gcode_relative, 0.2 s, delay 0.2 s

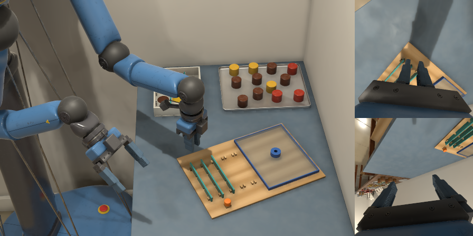R 404 -289 225, 72 -27 -64, 35 94 0, 94. L 500 -9 80, -2 4 -100, 39 92 3, 20. Base. Camera 798 -1248 1358, -20 71 -68, 97 23 -4

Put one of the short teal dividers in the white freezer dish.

T2 G91 G1 X15.8 Y-32.1 Z-5.5 A-0.9 B-0.1 C-10.4 S20.2
